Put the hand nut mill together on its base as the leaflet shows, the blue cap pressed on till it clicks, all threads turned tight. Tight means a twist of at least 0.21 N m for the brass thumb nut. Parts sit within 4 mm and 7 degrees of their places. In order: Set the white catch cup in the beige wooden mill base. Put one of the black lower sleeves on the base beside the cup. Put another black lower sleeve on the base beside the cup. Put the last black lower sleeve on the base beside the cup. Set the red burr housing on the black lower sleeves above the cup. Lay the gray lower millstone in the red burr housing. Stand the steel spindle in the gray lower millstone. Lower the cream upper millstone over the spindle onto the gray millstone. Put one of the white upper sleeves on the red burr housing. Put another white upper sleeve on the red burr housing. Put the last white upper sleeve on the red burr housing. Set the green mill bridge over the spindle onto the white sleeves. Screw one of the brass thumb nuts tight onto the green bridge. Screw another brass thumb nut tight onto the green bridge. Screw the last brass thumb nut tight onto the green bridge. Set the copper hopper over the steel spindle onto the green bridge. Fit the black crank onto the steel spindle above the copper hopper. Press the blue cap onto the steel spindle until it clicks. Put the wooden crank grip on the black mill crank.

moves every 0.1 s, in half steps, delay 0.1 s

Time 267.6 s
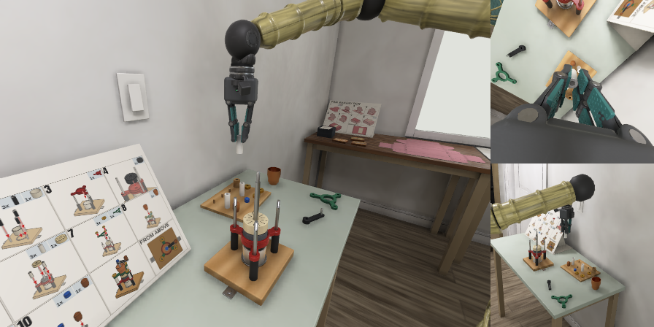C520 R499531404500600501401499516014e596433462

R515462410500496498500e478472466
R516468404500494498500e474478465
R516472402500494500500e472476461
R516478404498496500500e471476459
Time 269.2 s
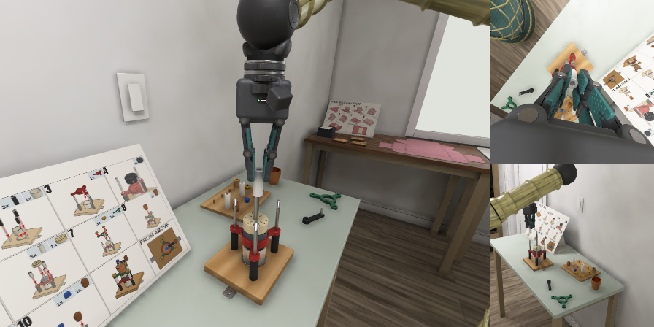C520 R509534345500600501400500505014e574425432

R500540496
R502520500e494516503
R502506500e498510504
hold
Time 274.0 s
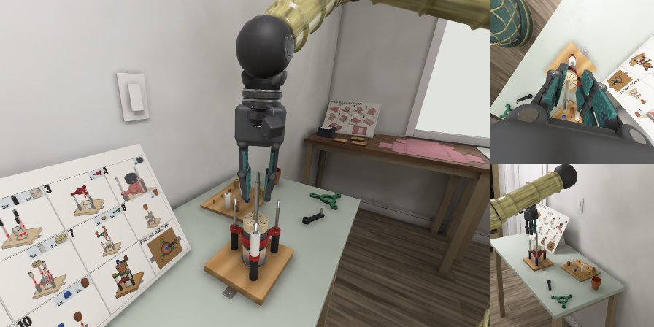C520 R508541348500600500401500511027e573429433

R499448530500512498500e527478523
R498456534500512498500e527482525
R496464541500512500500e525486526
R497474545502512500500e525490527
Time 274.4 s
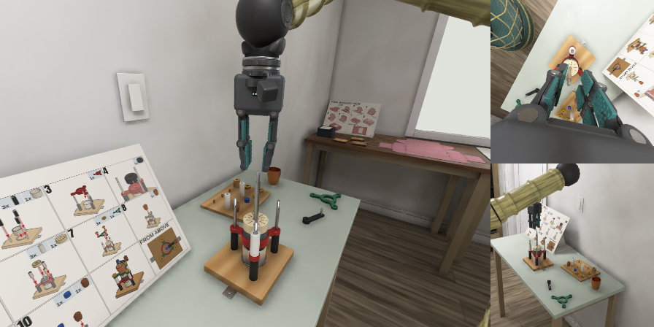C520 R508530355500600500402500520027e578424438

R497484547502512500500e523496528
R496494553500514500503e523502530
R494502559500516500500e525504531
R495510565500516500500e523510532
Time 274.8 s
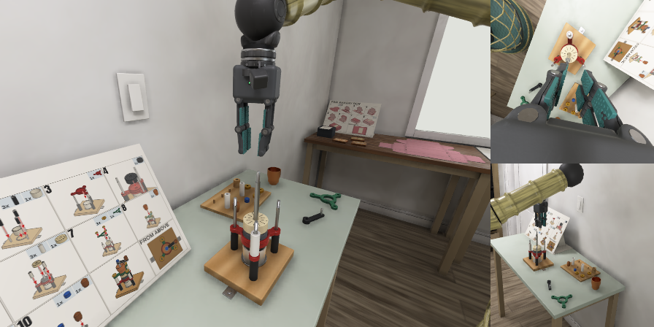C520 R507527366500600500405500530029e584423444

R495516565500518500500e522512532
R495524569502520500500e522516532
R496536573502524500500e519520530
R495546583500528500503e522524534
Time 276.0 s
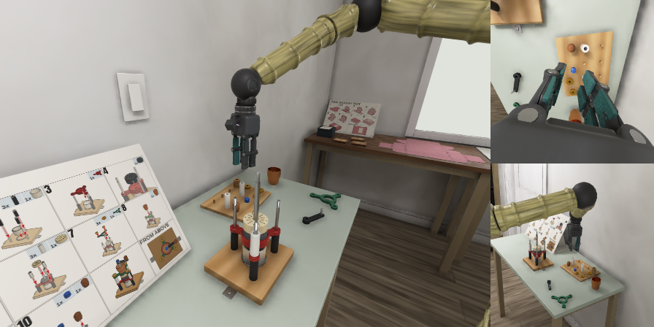C520 R502559425501600499439501579033e597441466

R495556571502514500500
R497546547502508500500
R497538525
R501526508500500502500
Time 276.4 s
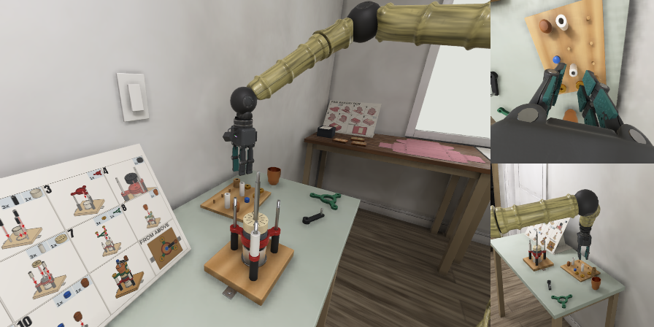C520 R500571439501600500447501585033e598449468

hold
hold
R500498498
hold
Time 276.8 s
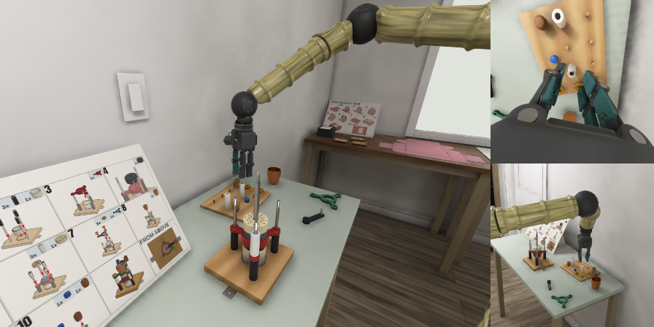C520 R501573440500600500447500585033e597450468

R500506498
R502520498
R504532498
R502540498e489520495
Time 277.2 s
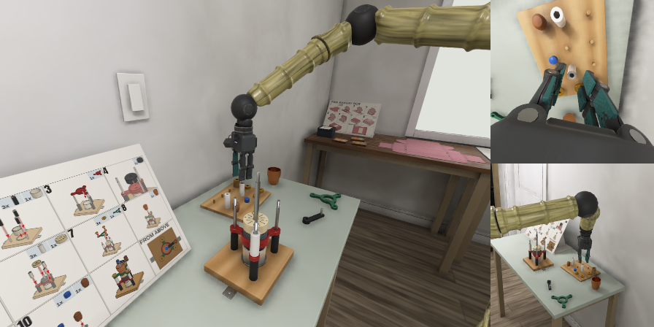C520 R501577440500600500447500585033e596451468

R500536498e487524495
R502532498e492520497
R500520498
hold
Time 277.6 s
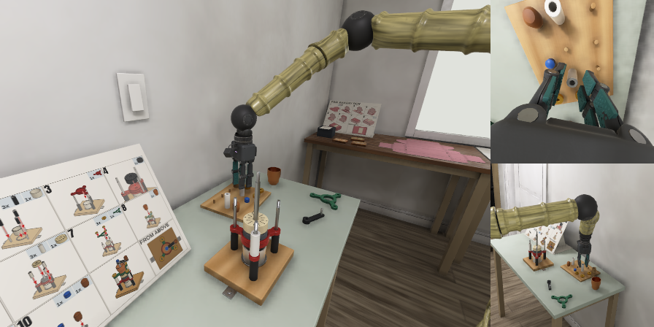C520 R501585440500600500447500585033e594455467

hold
R502498500500500500475
hold
hold
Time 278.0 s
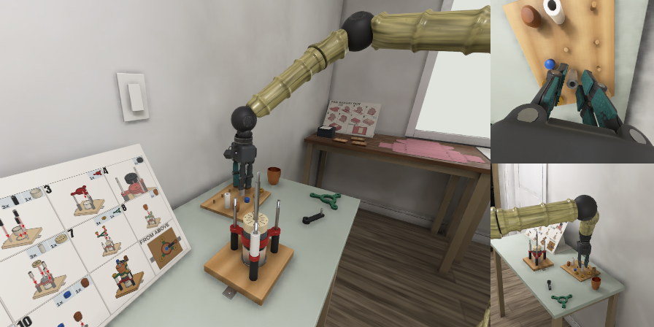C520 R501585440500600500447500585017e594456467

hold
hold
hold
R500478498
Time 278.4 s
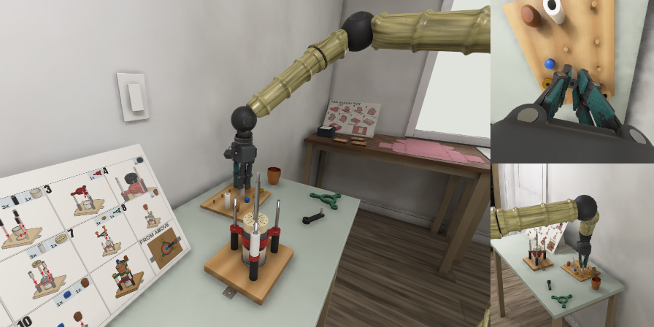C520 R501585440500600500447500585014e594456467

R500458498
R503448490
R507446475e515474506
R513444454
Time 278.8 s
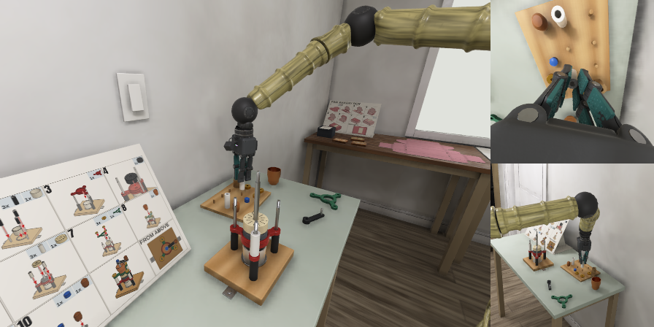C520 R501577438500600500447500585014e596452468

R517444436500502500500
R523444415502504500500e501458490
R527444399e494460485
R531448390500504498500e490458479
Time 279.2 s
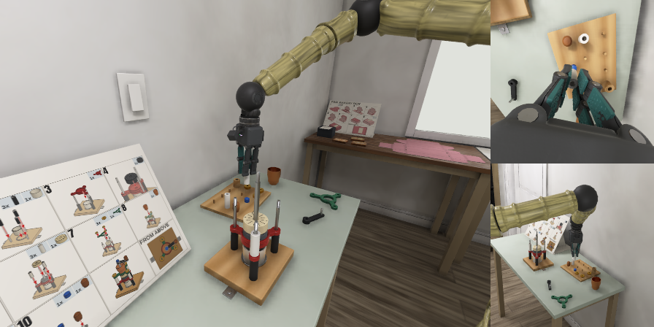C520 R506565423499600501448499586014e598444467

R531450390e487458475
R531452390498504498500e485458471
R531452390500506500500e482460468
R530450388e478460462
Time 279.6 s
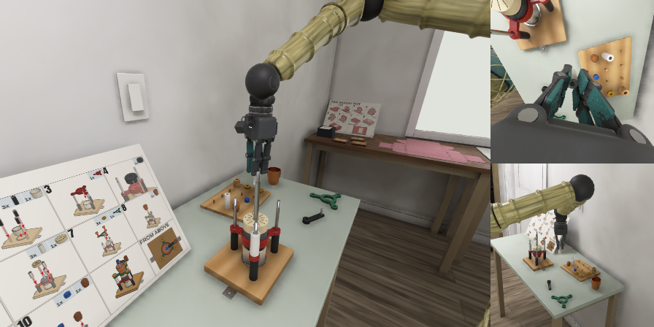C520 R513554399500600500451499587014e595434462

R531450390500504498500e478458460
R529456398498504498500e477462458
R524462409e478468460
R520474425e480478466
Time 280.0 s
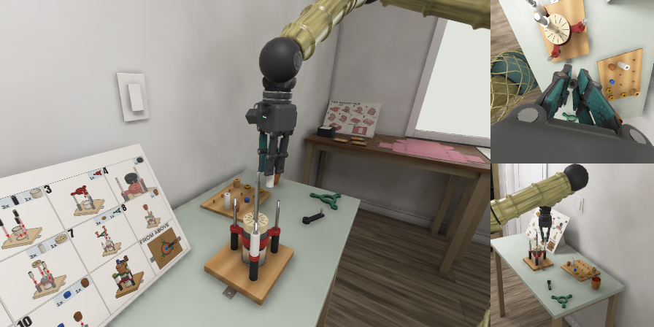C520 R519544377499600501454499589014e590425453

R516490444e481486472
R508506465e484498482
R504516483e487506489
R502514496e494508497
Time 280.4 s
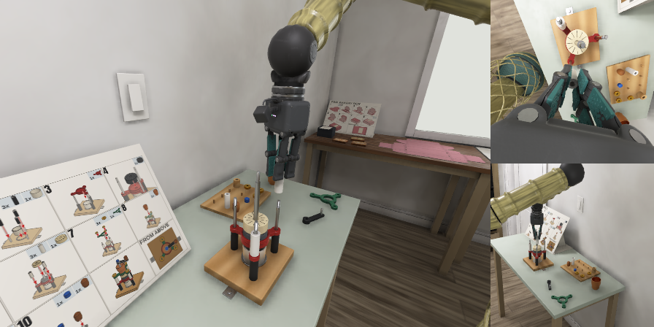C520 R522542366500600501454499589014e586421446

hold
R502500500500502500500
hold
hold
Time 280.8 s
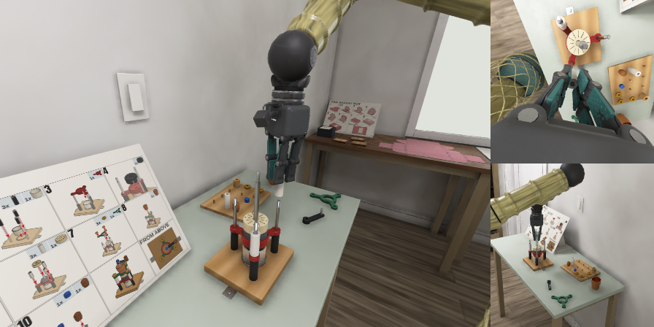C520 R523544366500600500454500589014e585422446

hold
R500504498
R502508498
R504510498
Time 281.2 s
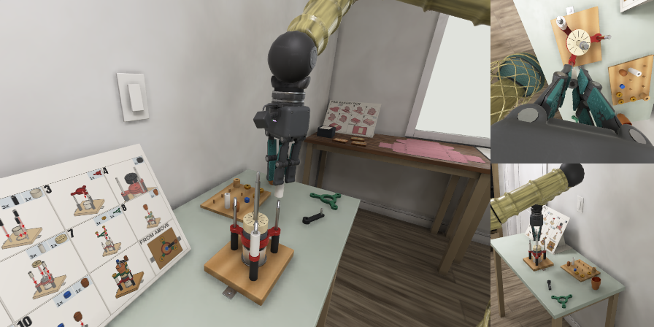C520 R523544366500600500454500589014e585422446

R504510498
R502510498
R500508500
R500508500
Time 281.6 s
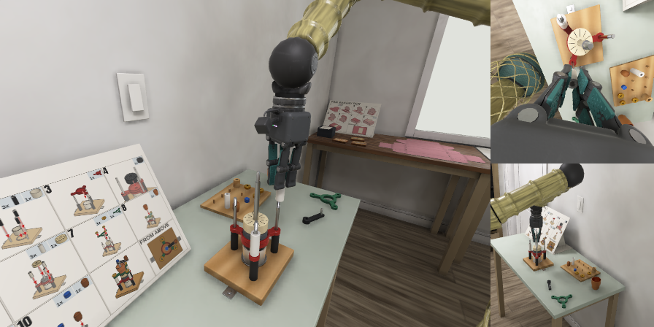C520 R523547366500600500454500589014e584423445

R500510500
R502512498
R502510498
R502510500
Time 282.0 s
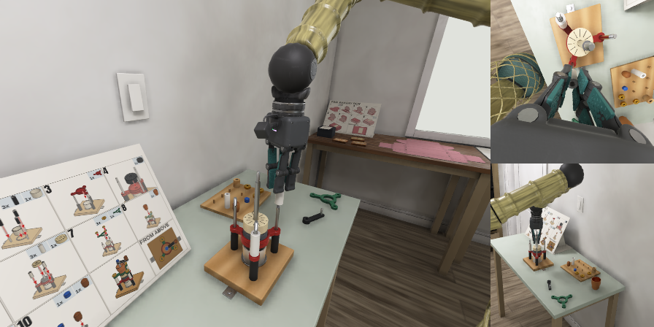C520 R523549366500600500454500589014e584424444

R500510500e496512502
R500512500
R500512500
R500510498
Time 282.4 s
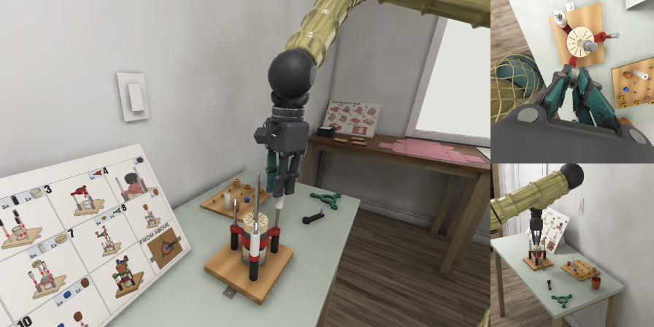C520 R523552366500600500454500589014e583425445

R502510498
R500500498
hold
hold
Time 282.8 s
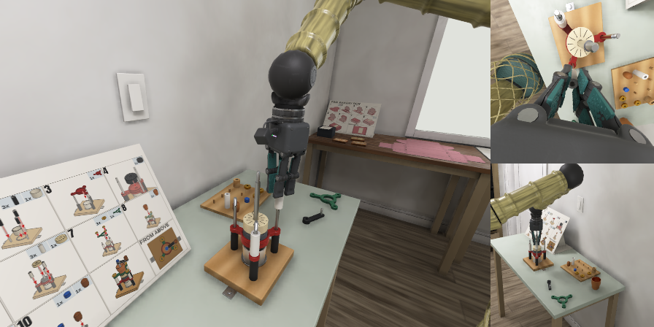C520 R523552366500600500454500589014e582425444

hold
hold
hold
hold
R502500500500498500500
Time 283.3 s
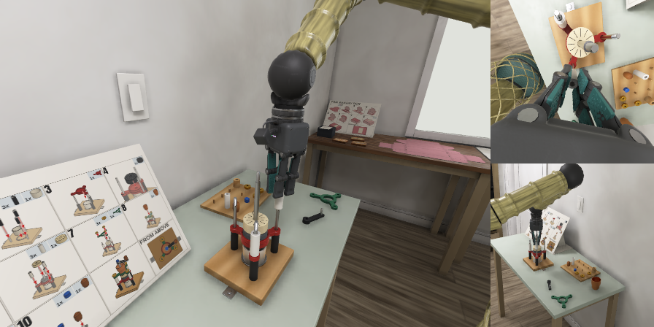C520 R523552366500600500454500589014e582425444

R502502500
hold
R502504498500502500500
hold
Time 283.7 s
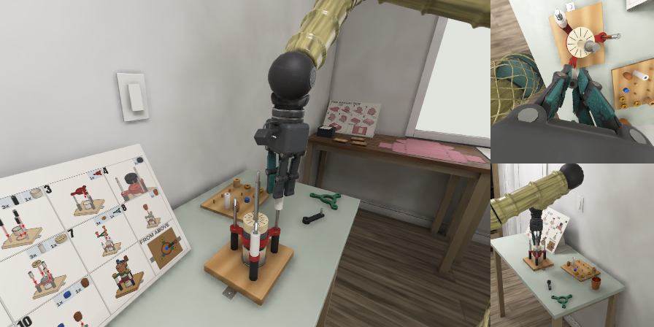C520 R523552366500600500454500589014e582425444

R502504500500498498500
R502504500
R502504500
hold
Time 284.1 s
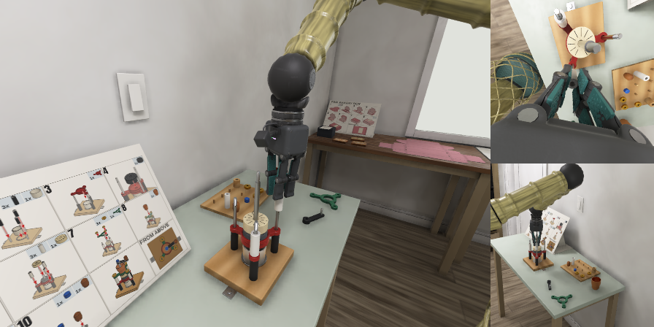C520 R523553366500600500453500588014e582426444

hold
R502516500
R502534500
R502548500e483524494
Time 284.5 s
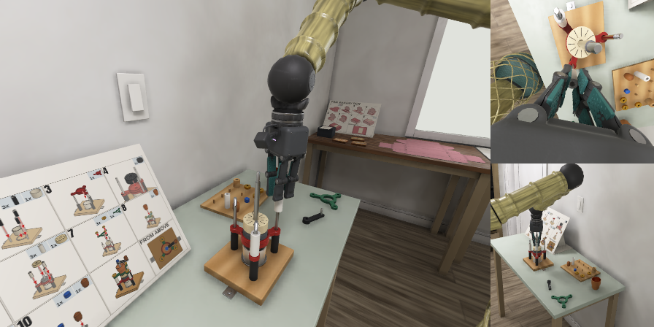C520 R523554366500600500453500588014e581426444

R502552500e479532490
R502546500e483526492
R502534500e487518493
R502516500e491510493
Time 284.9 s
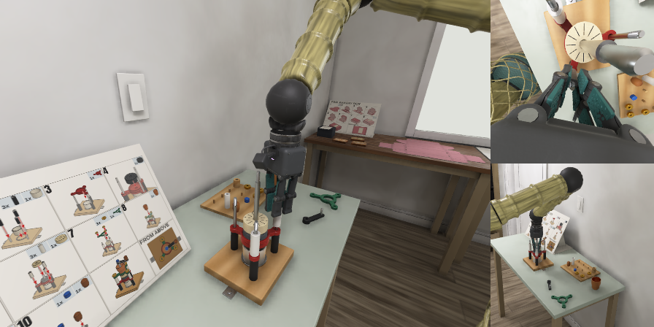C520 R523565366500600500453500588014e578432442

Re498504498
R502502500
hold
R502502500500500500513
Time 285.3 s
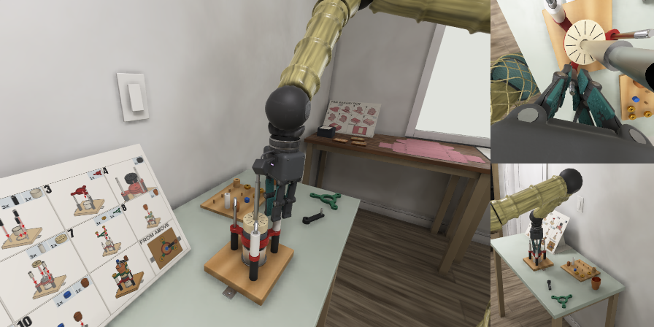C520 R523567366500600500453500588014e577433441

hold
R502496500
R500478500
R500462500
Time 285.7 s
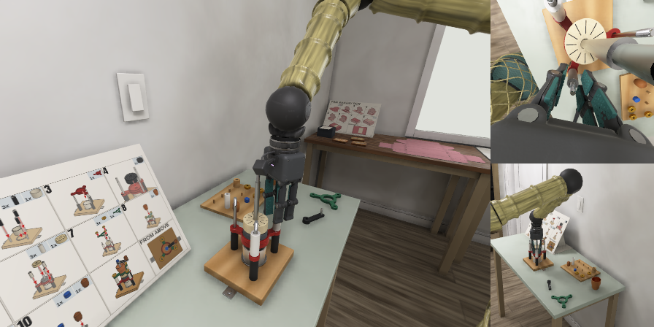C520 R523567366500600500453500588027e577433441

R498448502e519476512
R495440507500502500500e524476518
R491444513500506500500e524476516
R486452520500510500500e522480514
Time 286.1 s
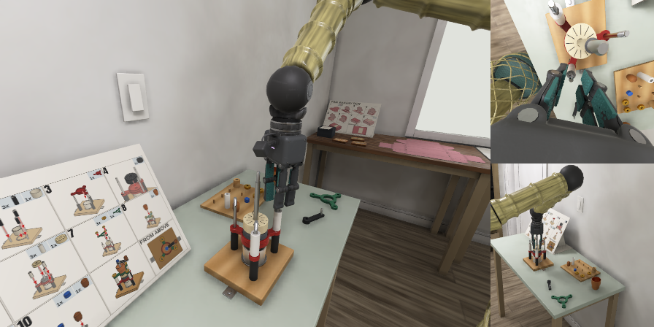C520 R523556367500600500454500589027e581428444

R481464528502514500500e520488516
R478474535500516500500
R474490541500518500500
R469500548500522500503
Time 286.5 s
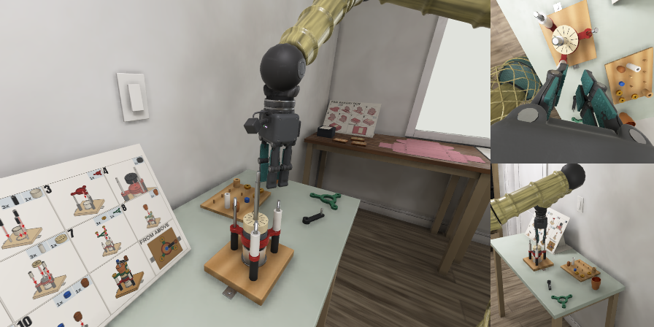C520 R519548373500600500463500593027e586425448

R466510554500528500500e505512513
R462518560500534500500e501522514
R459530567500542500500e497524510
R453538571500548500503e492526505
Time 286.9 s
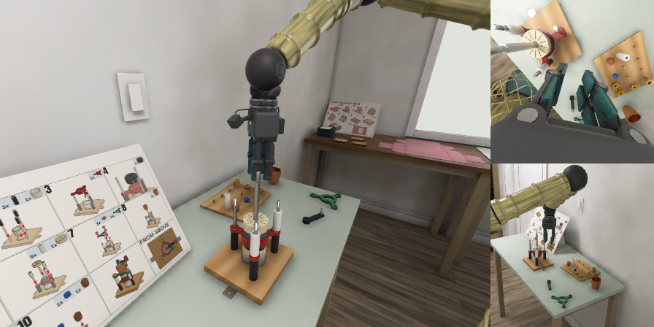C520 R511550384500600500483500599030e587427451

R448544578502552500500e490532505
R447550584502554500500
R447552584500550502500
R450550580500542502500
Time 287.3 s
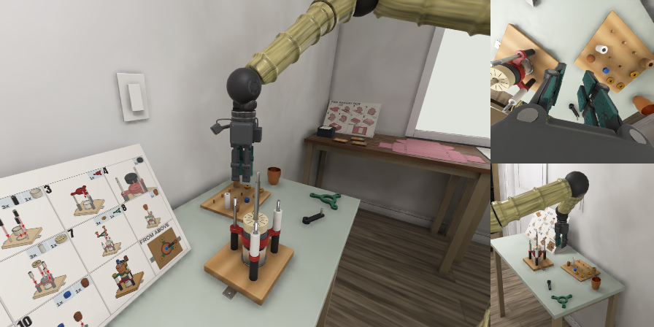C520 R500559402501600500522500598033e585434452

R459546565500530502500e486542501
R469542548502520502500e488540501
R483538528502510502500e487528495
R493530511
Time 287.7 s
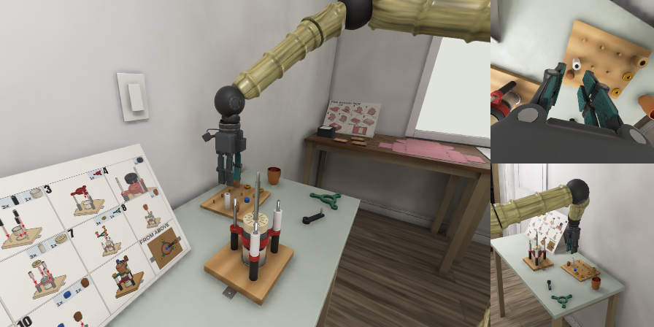C520 R490570416501600500545500589033e582443452

R500514500500500500500
hold
R500498498
hold
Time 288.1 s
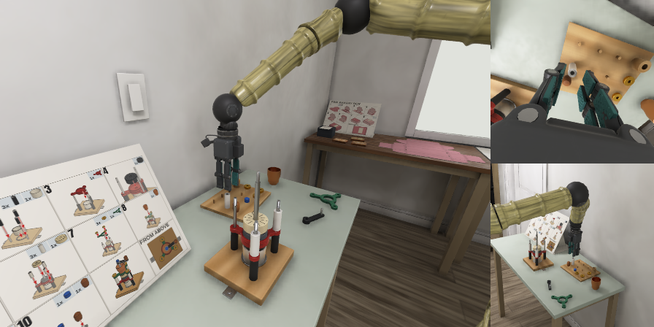C520 R489574418501600500546500589033e580446451

R500502498
R500512498
R498524500
R498534500
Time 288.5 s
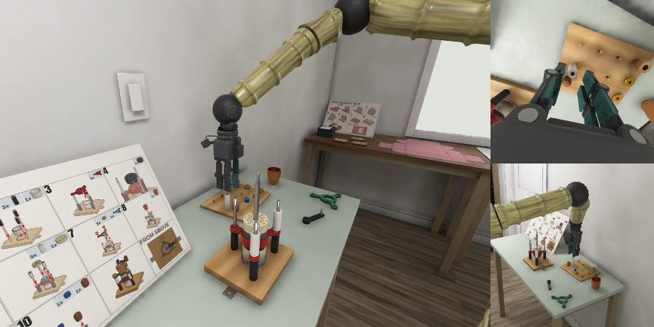C520 R489575418501600500546500589033e580447451

R500538500500502502500
R500534500e494522499
R500524500e494520499
R502514500e496510498
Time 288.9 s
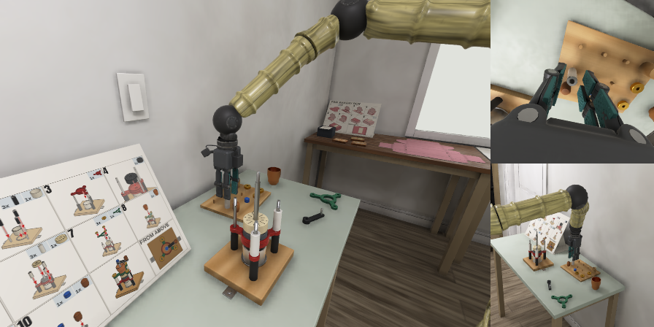C520 R489583418500600500547500588033e578451450

Re498504500
R500498498
hold
R502498500500500500476
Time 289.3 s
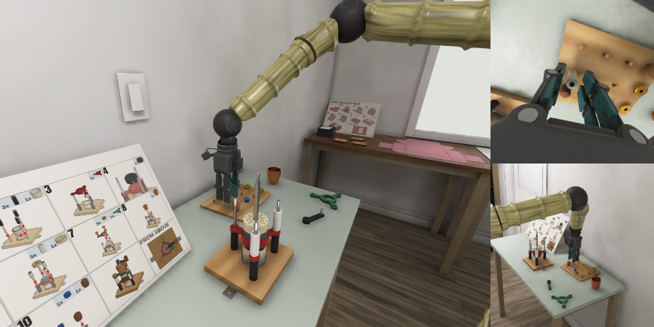C520 R489585418500600500547500588033e577452449

hold
hold
R500500498
hold
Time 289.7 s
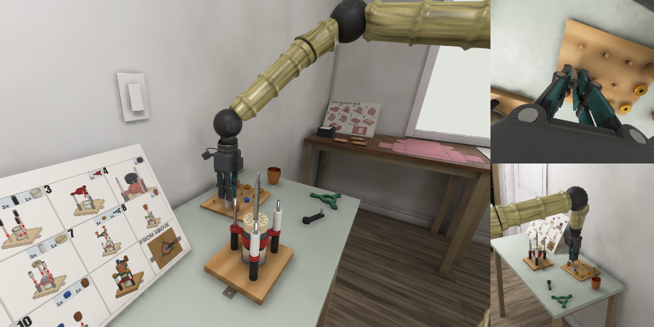C520 R489585418500600500547500588014e578452450

hold
R500500498502500500494
hold
hold
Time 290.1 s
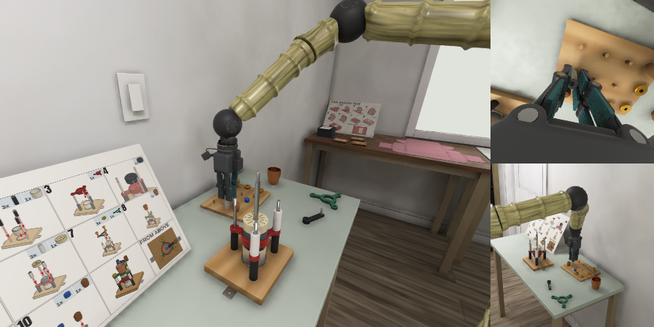C520 R489585418500600501547500588014e577452449

hold
R500478500
R502458498
R503442488
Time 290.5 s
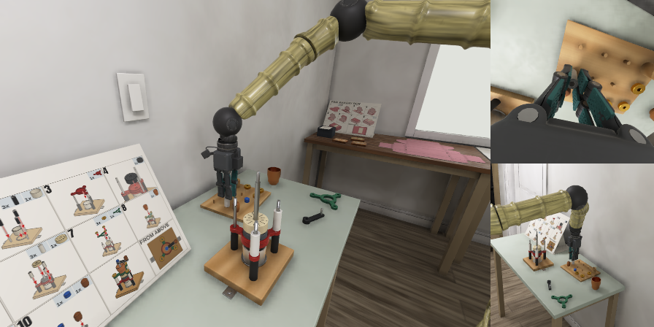C520 R489582418500600500547500588014e578451449

R505436473e513466505
R509430449
R512430428500502498500
R515428410500504500500
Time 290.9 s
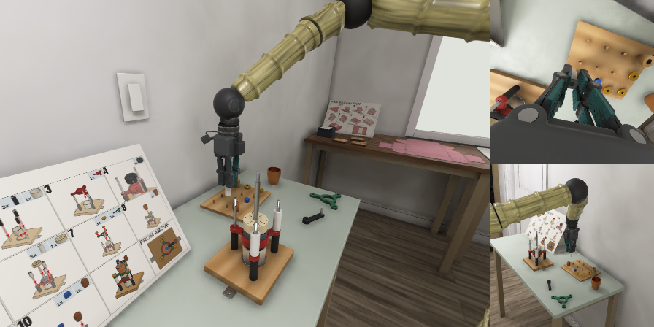C520 R490568410500600501547500588014e580442450

R517428398500506500500e495446468
R519428393500506498500e492450465
R519432395498506498500e492450461
R517436400498506500500e492452459
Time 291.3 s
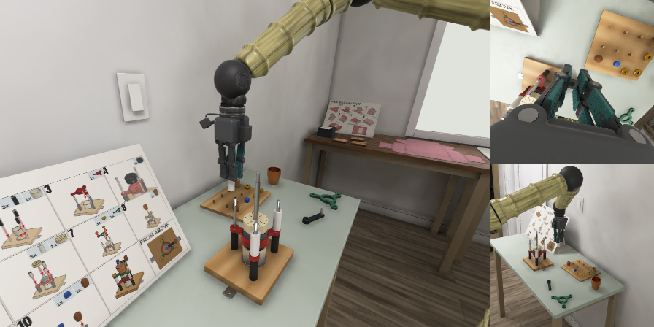C520 R494552389500600501551500586014e579430443

R516444408e492460461
R512458424500502498500e490472465
R510476443500502498500e489482471
R506500465e490496483
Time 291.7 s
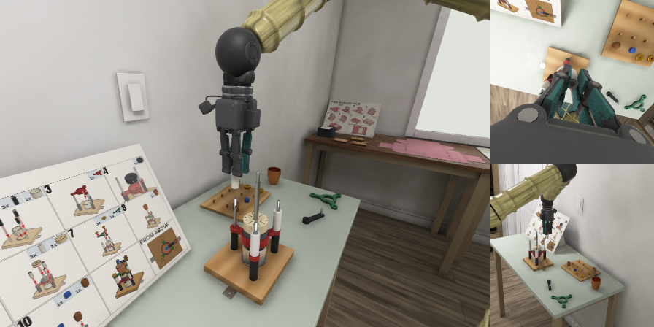C520 R498542370500600501554500584014e578420434

R502514484
R501514494
hold
hold
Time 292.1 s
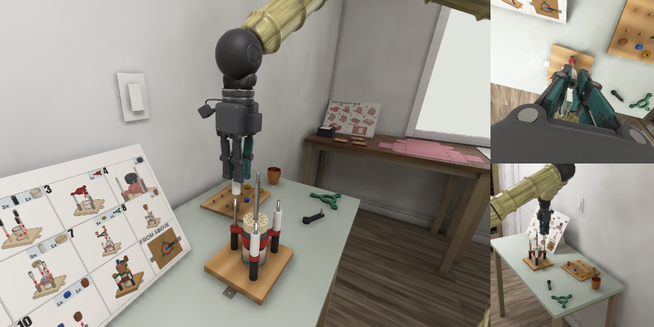C520 R498544367500600500554500584014e576420431

hold
R500502500
R498506500
R498510500
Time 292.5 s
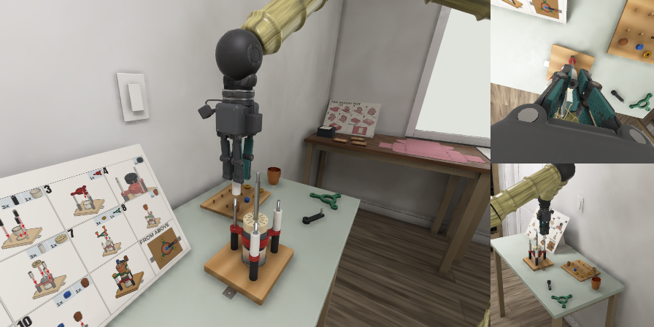C520 R498544367500600500554500584014e575420431

R498510500
R498510500
R500508500
R500510500
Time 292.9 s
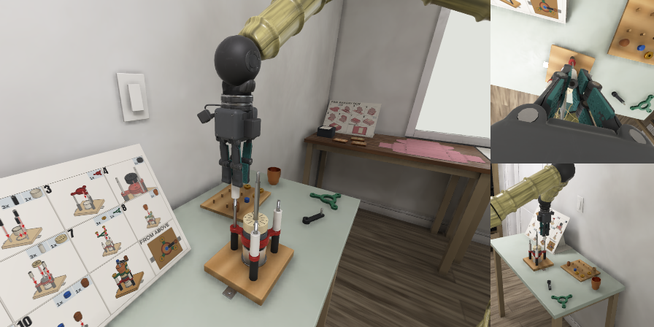C520 R498547367500600500554500584014e575422430

R500510498
R500510498
R500510498
R502510500
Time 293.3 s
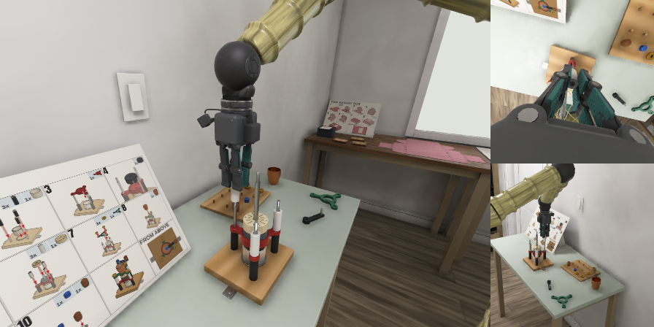C520 R498549367500600500554500584014e574422430

R502510500
R500510500
R500510498
R500510498e498510504
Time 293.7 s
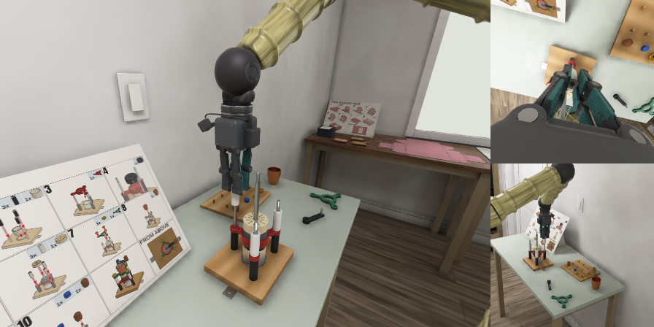C520 R498551367500600500554500584014e573423429

R500510500
R500508500
hold
hold
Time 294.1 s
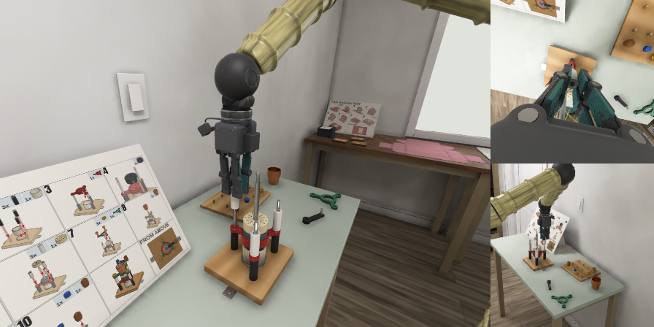C520 R498553367500600500554500584014e572425429

R502498498
hold
R500508500
R500522500
